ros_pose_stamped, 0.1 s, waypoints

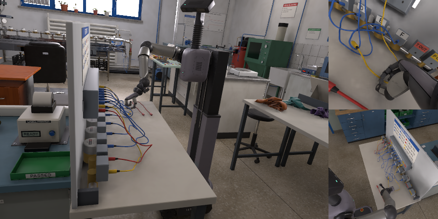R 479 105 860, -2 35 -94, 100 6 0, 0, tips 15 32 91, 16 44 92, 6 36 55, -8 34 50. Base. Camera 679 1472 1352, -28 -90 -32, -96 26 10
pose: {position: {x: 0.4791, y: 0.1046, z: 0.8597}, orientation: {x: -0.676, y: -0.716, z: -0.121, w: 0.127}}
gripper: {position: 0.0000}
thumb: {thumb_x: 0.0147, thumb_y: 0.0320, thumb_z: 0.0911}
index: {index_x: 0.0160, index_y: 0.0439, index_z: 0.0921}
middle: {middle_x: 0.0056, middle_y: 0.0363, middle_z: 0.0548}
ring: {ring_x: -0.0083, ring_y: 0.0339, ring_z: 0.0495}
base: {forward: 0.0000, left: 0.0000, turn_left: 0.000}

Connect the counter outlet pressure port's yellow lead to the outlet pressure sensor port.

pose: {position: {x: 0.4813, y: 0.0832, z: 0.8607}, orientation: {x: -0.684, y: -0.709, z: -0.121, w: 0.126}}
thumb: {thumb_x: 0.0156, thumb_y: 0.0430, thumb_z: 0.0851}
index: {index_x: 0.0180, index_y: 0.0328, index_z: 0.0851}
middle: {middle_x: 0.0055, middle_y: 0.0363, middle_z: 0.0543}
ring: {ring_x: -0.0083, ring_y: 0.0349, ring_z: 0.0481}
base: {forward: -0.0001, left: -0.0007, turn_left: 0.000}
